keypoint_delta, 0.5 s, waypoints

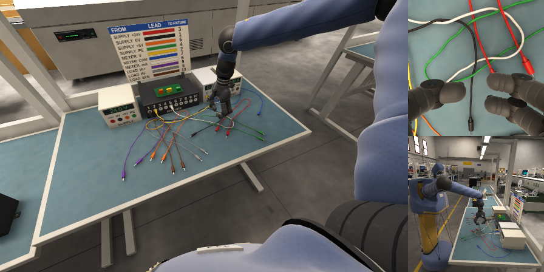R 69 549 658, -8 100 1, 58 6 -81, 22, tips 0 -23 159, 15 21 160, -15 21 160. Base. Head -15 48. Camera 642, 0 75 67, 100 0 0

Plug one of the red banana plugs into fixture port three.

R501559475497503468533498499t500500500i500500500m500500500 B500500500
